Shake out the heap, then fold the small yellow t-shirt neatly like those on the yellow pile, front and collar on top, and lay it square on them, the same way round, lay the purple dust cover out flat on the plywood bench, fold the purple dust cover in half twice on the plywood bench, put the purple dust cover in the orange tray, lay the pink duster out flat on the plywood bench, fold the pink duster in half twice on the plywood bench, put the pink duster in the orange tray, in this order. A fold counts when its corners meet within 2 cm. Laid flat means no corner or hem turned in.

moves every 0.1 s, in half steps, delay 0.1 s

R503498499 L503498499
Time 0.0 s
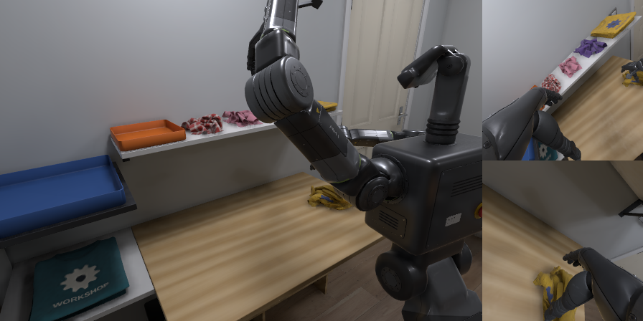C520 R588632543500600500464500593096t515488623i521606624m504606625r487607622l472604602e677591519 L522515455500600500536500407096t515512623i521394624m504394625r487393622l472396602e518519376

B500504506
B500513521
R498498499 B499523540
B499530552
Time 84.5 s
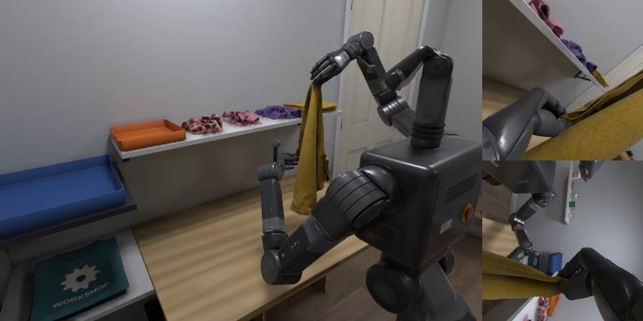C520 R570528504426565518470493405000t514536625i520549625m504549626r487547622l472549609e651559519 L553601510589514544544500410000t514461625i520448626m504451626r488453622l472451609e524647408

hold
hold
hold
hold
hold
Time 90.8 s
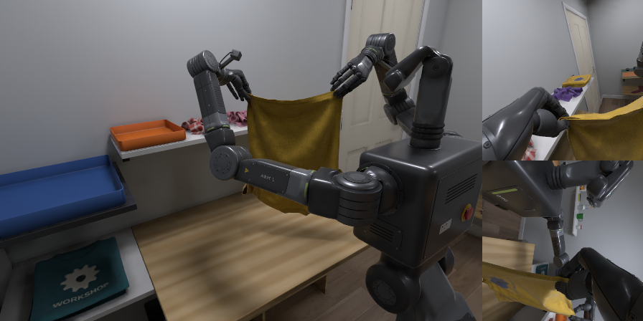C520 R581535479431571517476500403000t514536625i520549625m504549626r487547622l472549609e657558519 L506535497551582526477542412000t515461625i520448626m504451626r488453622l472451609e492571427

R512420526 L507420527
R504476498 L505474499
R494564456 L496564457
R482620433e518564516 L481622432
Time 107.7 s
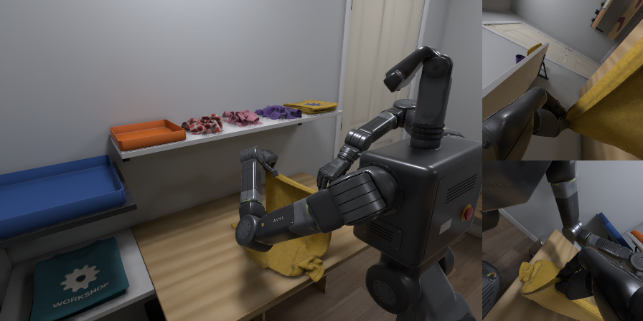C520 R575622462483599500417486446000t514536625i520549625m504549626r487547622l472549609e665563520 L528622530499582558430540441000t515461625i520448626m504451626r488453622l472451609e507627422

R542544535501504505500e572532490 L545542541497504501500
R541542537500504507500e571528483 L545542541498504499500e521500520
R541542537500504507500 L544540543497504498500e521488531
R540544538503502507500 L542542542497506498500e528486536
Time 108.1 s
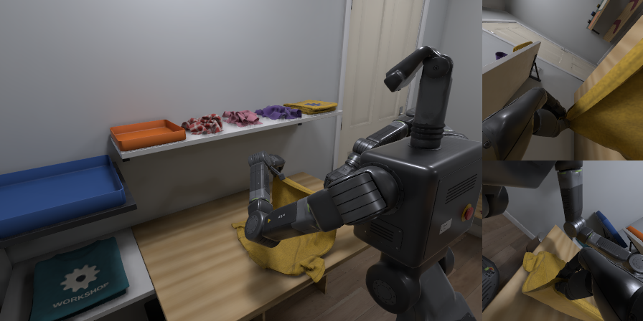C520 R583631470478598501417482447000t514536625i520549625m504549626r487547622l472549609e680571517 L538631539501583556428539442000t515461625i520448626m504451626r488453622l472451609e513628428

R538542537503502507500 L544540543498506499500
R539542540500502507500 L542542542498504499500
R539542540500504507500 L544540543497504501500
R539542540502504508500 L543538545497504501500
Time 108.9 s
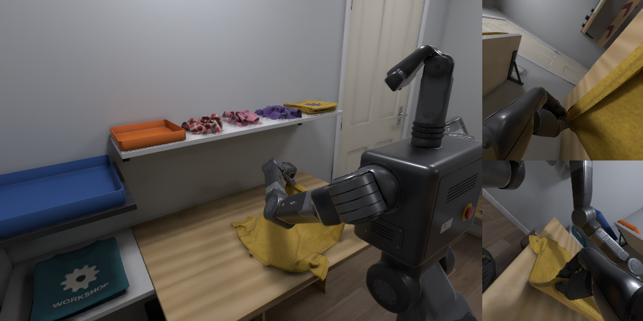C520 R598649487468595504417474450000t514536625i520549625m504549626r487547622l472549609e703580506 L555649557506586551425537446000t515461625i520448626m504451626r488453622l472451609e529622444

hold
R499498497
hold
hold
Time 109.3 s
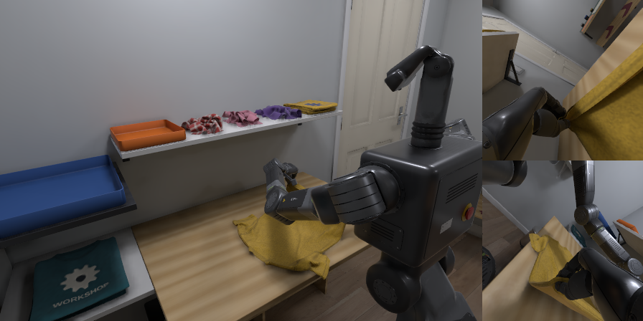C520 R599650488468594504417474450000t514536625i520549625m504549626r487547622l472549609e705581505 L556650558506586551425537445000t515461625i520448626m504451626r488453622l472451609e530620446

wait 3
B500499500
B501492500
B503480500
B505466500
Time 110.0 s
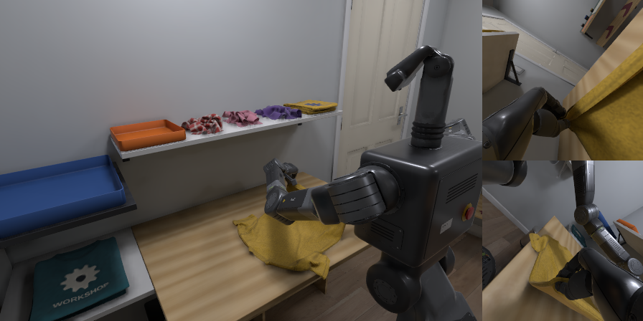C520 R600650489468595504417474450000t514536625i520549625m504549626r487547622l472549609e706581506 L557650559506586551425538445000t515461625i520448626m504451626r488453622l472451609e531620447

B507456500
B507450499
B507449499
B506454500
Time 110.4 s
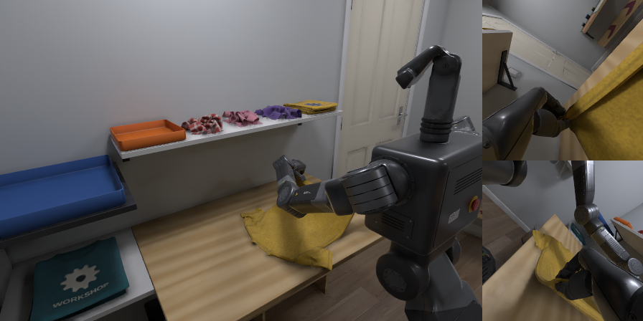C520 R614650500468595504417474450000t514536625i520549625m504549626r487547622l472549609e719581516 L571650570506586551425537446000t515461625i520448626m504451626r488453622l472451609e544620458

B506463500
B504475500
B502488500
hold
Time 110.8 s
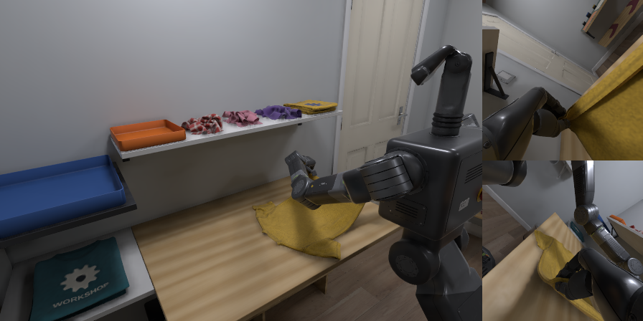C520 R627650511467594504417473450000t514536625i520549625m504549626r487547622l472549609e731581527 L584650581506586550425537445000t515461625i520448626m504451626r488453622l472451609e556620468

hold
hold
hold
hold
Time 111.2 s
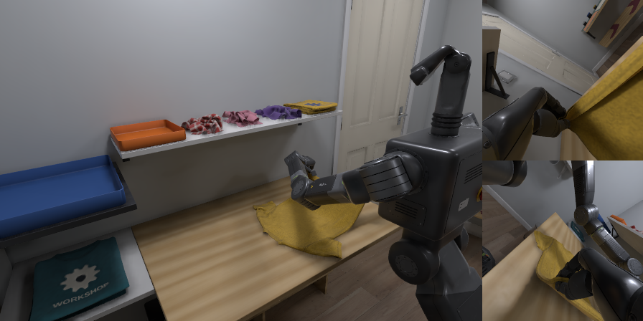C520 R626650510468595504417474450000t514536625i520549625m504549626r487547622l472549609e732581527 L583650580506586551425538446000t515461625i520448626m504451626r488453622l472451609e557620468

hold
hold
hold
hold
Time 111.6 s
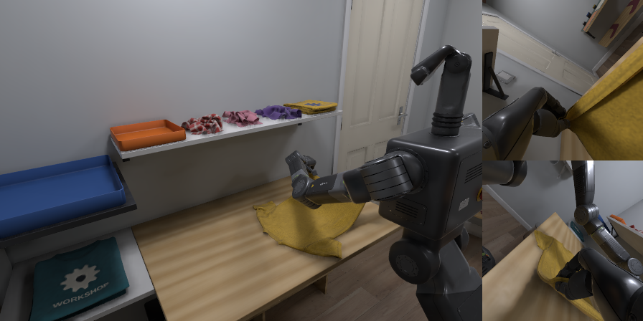C520 R627650511468595504417474450000t514536625i520549625m504549626r487547622l472549609e732581527 L584650581506586551425537446000t515461625i520448626m504451626r488453622l472451609e557620468

hold
R499502497e505516496 L501502498
R499514497e513546489 L501516498e511524502
R499532497e516576486 L499534497e515548502
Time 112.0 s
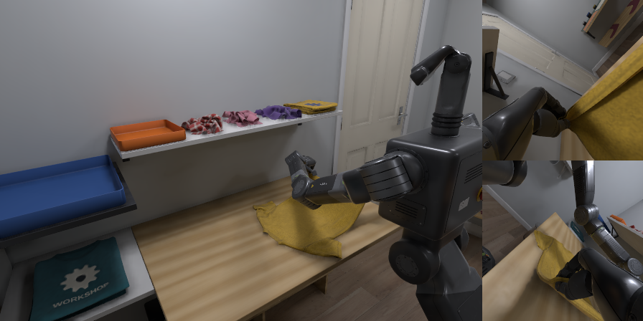C520 R627650511468594504417474450000t514536625i520549625m504549626r487547622l472549609e732582527 L584650581506586551425537445000t515461625i520448626m504451626r488453622l472451609e557620468

R499548497e514588485 L499548497e517562503
R499554497e512586488 L499554497e512564503
R499546497e509574489 L498546499e507558504
R499540497e508566491 L498540499500500500500e502556504
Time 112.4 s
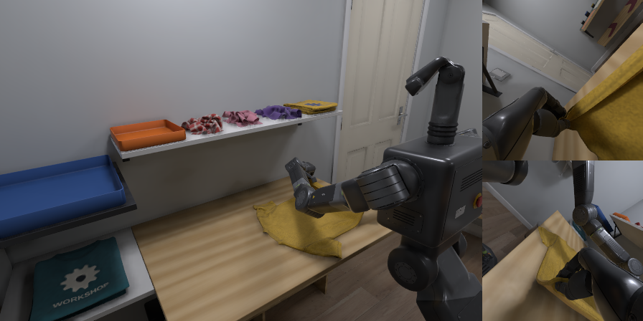C520 R627660511468595504417474450000t514536625i520549625m504549626r487547622l472549609e735598525 L584660581506586551425537445000t515461625i520448626m504451626r488453622l472451609e560632468

R499536497500500500500e508564491 L499534497e500556504
R500526496e510562492 L499524497e498554503
Re508544491 Le498536503
hold
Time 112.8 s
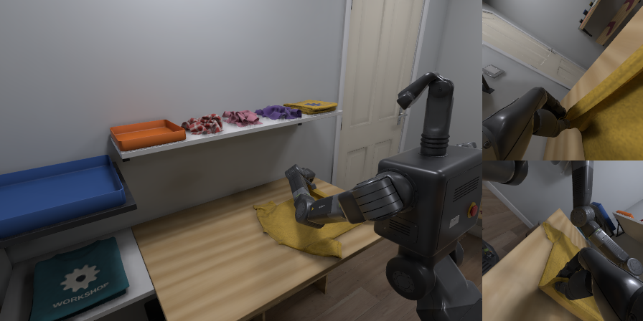C520 R627667511468595504417474450000t514536625i520549625m504549626r487547622l472549609e736612523 L584668581506586550425537445000t515461625i520448626m504451626r488453622l472451609e560643469

L501492498502500501500
hold
hold
hold
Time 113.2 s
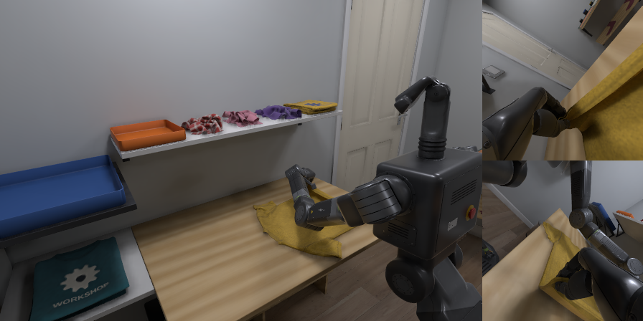C520 R627667511468595504417474450000t514536625i520549625m504549626r487547622l472549609e737614522 L584667581506586551425537446000t515461625i520448626m504451626r488453622l472451609e560645469

R508500502499500502500 L508500502
R516502508 L516502508e504490509
R527504514500500504500 L527504514e503484514
R532508517498500508500 L532506517500498500500e504480516
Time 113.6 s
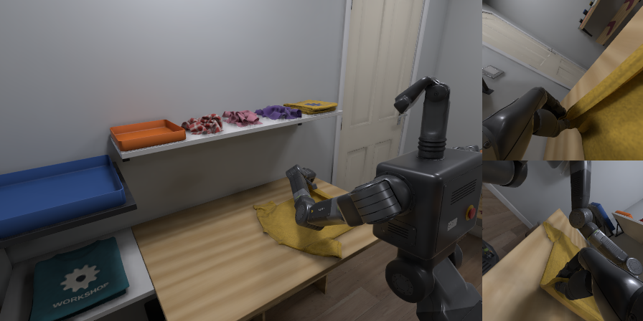C520 R628668512467594504417473451000t514536625i520549625m504549626r487547622l472549609e738613521 L586668582506586551425537446000t515461625i520448626m504451626r488453622l472451609e560644470

R534510521498502508500 L533510518e510480518
R533512518496500507500 L532512517501498498500e511480516
R532516517497500505500 L531516514501498498500e514482516
R530518516495500504500 L531516514e516482517
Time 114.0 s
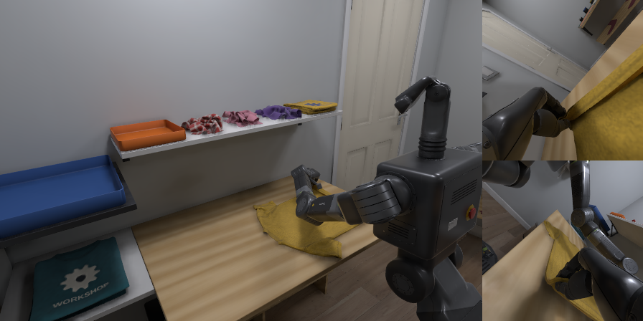C520 R635670516462593502419468451000t514536625i520549625m504549626r487547622l472549609e743608517 L592670586506586550426537445000t515461625i520448626m504451626r488453622l472451609e562640473

R526520516495498504500 L527522514500498500500e518484516
R524522515493498503500 L525524513500496500500e520486517
R519520511495498501500 L520520510e519488511
R514516508 L514514504e515490509
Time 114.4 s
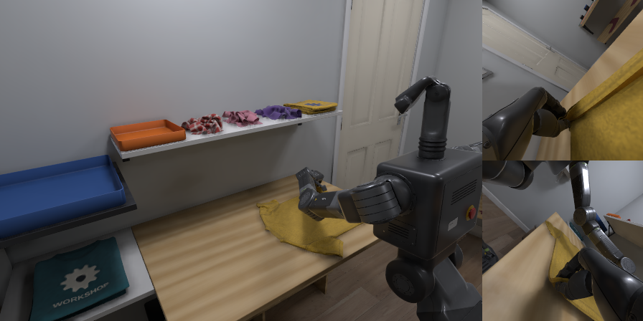C520 R641674519459591498420463452000t514536625i520549625m504549626r487547622l472549609e745607515 L598675589505586550427537443000t515461625i520448626m504451626r488453622l472451609e565637476

L506508501e509494505
Le503498502
L499498497
R499498497
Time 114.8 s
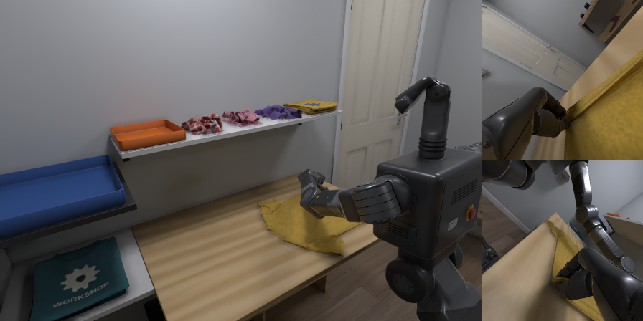C520 R642677520459591497421463452000t514536625i520549625m504549626r487547622l472549609e745607515 L600677590505586551427538443000t515461625i520448626m504451626r488453622l472451609e567636478

hold
Rt503518494i500491497m500496498r500502500l500502500 Lt502483493i501510497m501504497r500498500l500498500
Rt502506497i501505501m499506499r500508500l499508501 Lt501495497i501499500m500494499r499489501l499491501
Rt501493499i501515501m500517500r499518500l499518501 Lt500509499i501489500m500483499r500485500l499481501
